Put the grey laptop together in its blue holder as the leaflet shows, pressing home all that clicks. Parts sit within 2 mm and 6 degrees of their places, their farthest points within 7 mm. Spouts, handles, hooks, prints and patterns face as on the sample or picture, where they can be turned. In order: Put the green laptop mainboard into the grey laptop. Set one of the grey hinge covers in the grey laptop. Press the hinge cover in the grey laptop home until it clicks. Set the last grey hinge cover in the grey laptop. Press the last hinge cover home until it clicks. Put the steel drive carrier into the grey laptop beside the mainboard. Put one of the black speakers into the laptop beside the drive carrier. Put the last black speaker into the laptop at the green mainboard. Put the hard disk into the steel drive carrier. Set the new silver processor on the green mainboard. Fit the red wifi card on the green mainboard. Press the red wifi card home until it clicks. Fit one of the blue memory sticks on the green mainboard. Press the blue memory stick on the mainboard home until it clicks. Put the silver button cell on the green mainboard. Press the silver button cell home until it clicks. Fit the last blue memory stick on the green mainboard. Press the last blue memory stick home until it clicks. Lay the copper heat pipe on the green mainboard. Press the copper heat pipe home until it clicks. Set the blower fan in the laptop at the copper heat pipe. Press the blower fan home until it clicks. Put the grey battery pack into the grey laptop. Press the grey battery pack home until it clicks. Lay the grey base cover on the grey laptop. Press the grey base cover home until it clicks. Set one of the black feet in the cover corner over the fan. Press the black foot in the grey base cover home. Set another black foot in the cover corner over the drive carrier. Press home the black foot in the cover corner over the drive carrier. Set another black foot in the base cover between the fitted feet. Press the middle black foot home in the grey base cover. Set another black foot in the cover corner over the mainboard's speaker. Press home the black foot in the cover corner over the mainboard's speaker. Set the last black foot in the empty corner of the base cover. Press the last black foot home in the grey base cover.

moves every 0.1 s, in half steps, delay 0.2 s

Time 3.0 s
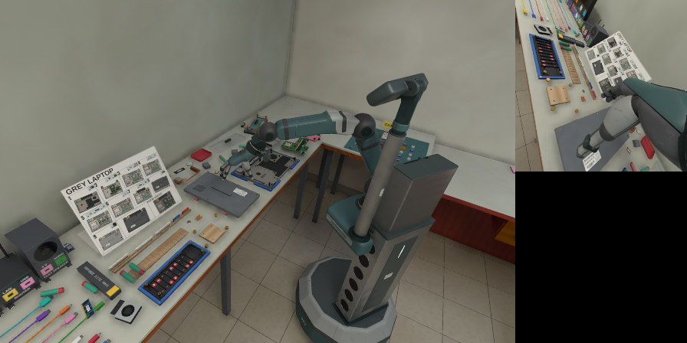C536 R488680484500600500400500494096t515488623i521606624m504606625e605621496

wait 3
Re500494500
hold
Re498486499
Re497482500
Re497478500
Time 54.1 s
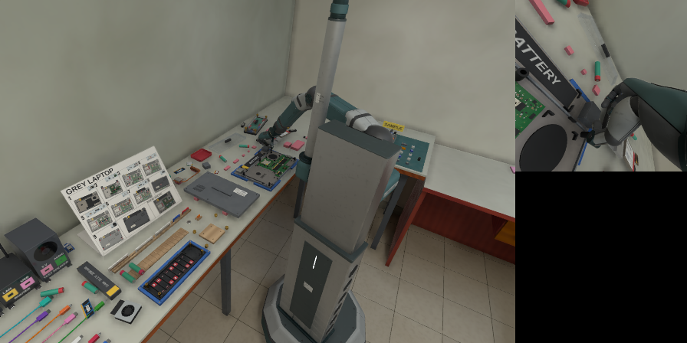C536 R524726628519594529420498560018t517523606i517569608m506544574e569613544

R503494500488518511500i501495500
R501500502490518510500i500495500
R501506502490516510500i500495500
R501510502490516510500i500495500
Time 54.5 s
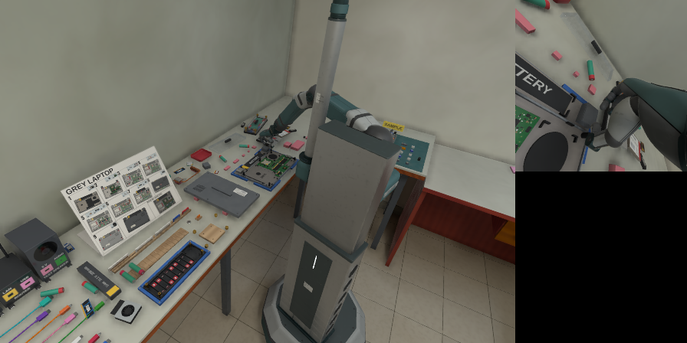C536 R524724627515597519429497570020t517518606i518563608m506544574e570611544

R503510500490518510500i501495500
R501510502491518511500i501494500
R501508502494514509500i501495500
R503510500495510506500i500497499
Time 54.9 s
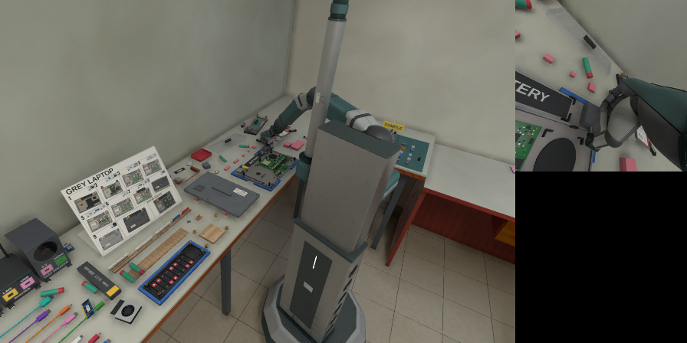C536 R525726628509599511439497579017t517518606i519557608m506544574e570614544

R503516500t500503499i500498498m500500499
R500520500498502501500t500505500i500497500m500500501
R500522500i500498500m500500501
R502528499t500499500i500501501
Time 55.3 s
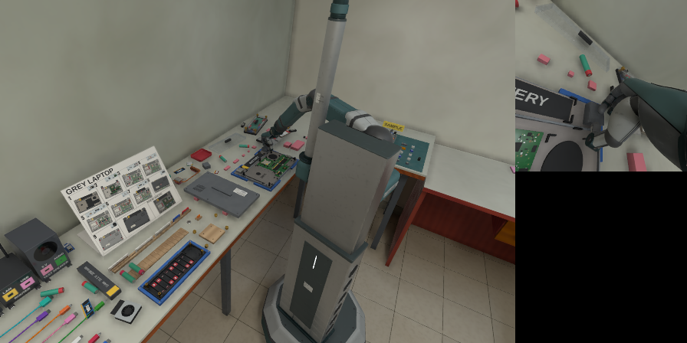C536 R525729628506600507444498583013t517520606i519552607m506544574e570616545

R502534499t501501499i500501501m500500498
R503540500t502503499i500500502m500500497
R503536498t501505499m500500497
Rm500500497
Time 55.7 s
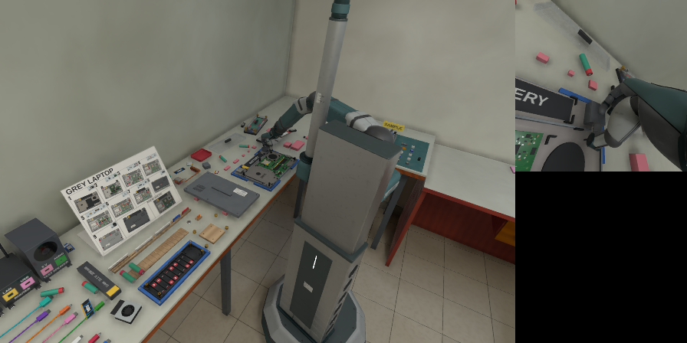C536 R524730628505600508445497583011t515520607i521548602m506544574e570619545

R503536498m500500497
Rm500500497
R503532498
R504510499t502505498i499505504m500499500
R503482500t503507499i498511506m500500502
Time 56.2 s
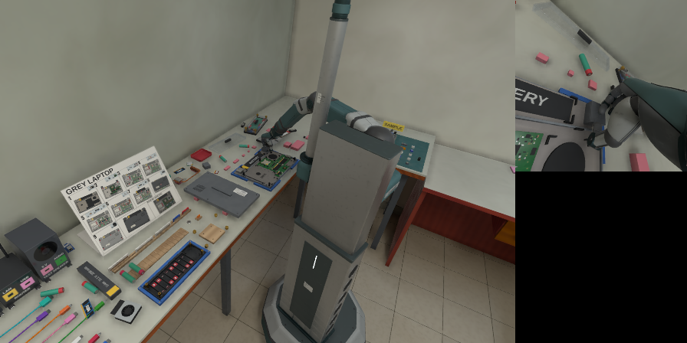C536 R525730628505600508445496583010t515521608i520548602m506544569e570619545

R503444500t503507497i497515505
R502412503t503506498i498513503m500500502
R501410504t503506496m500500502
R503444498t501502500m500500502
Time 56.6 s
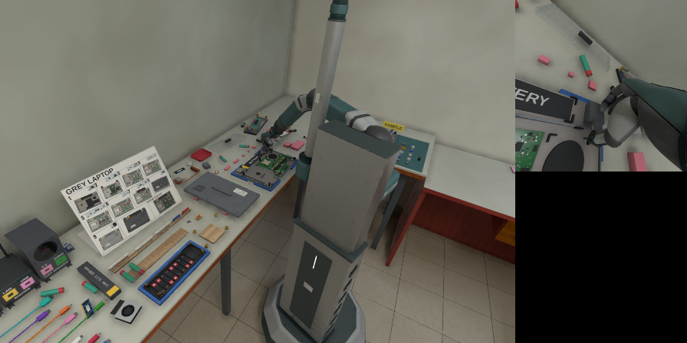C536 R525727627506600506444498583012t516524609i519558607m506543570e570614544

R503474500m500500503
hold
R503498500
hold
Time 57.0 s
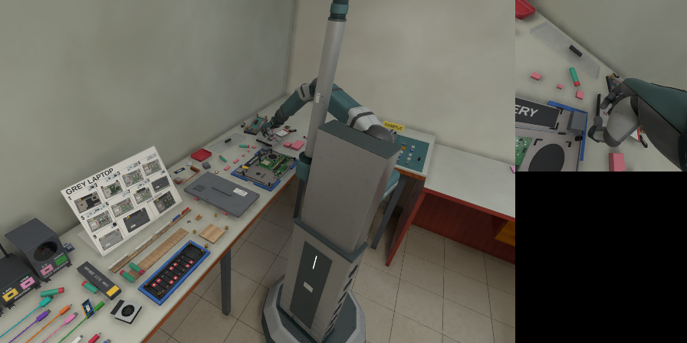C536 R525713628506600507444498583010t518529606i518565608m506543573e571603543

R499500498 B500500501
B499500510
B496500526
R497500499 B493500544
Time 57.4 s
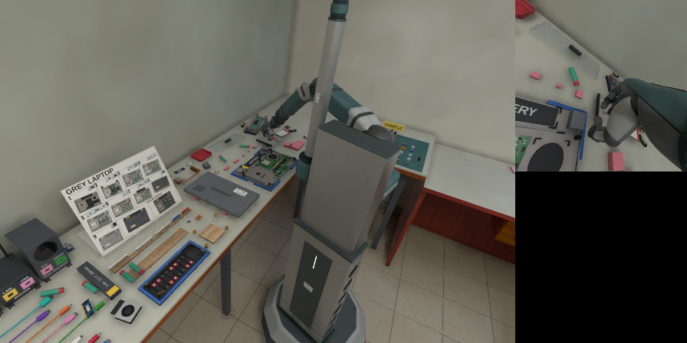C536 R525713628506600507444498583010t518529606i518565608m506543574e571603543

R496500498 B491500557
R498500497 B490499563
B490499563
R500498500 B491500555
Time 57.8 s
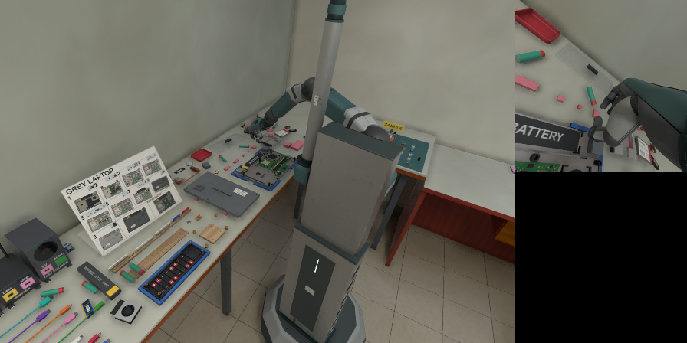C536 R504713616505600507435498576010t518529606i518565608m506543574e560603537

B493500542
R503500501 B496500525
B501500513
R503500501 B511500517
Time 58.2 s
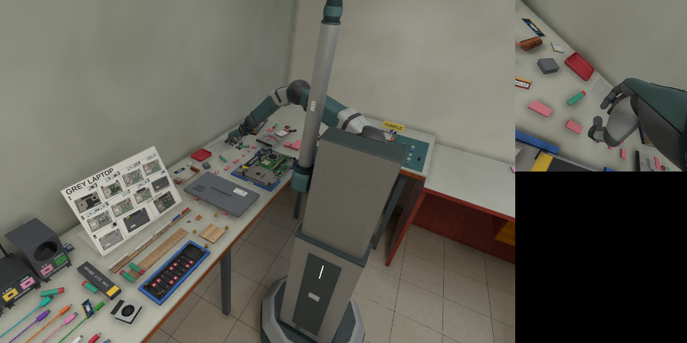C536 R477713595504600508424498565010t518529606i518565608m506543574e545603527

B522501535
B531501553
R498502501 B534502559
R498500499 B532502554
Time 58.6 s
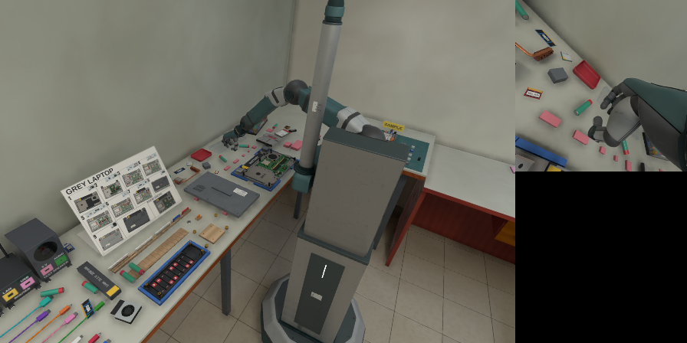C536 R471713591504600508420498560010t518529606i518565608m506543574e543603527

R500500498 B524501542
B512500521
R502498500
R502498500
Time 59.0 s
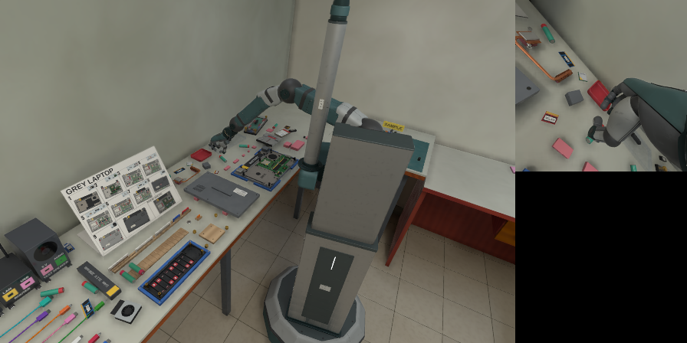C536 R456713583502600509412498547010t518529606i518565608m506543574e537603530

hold
hold
hold
hold
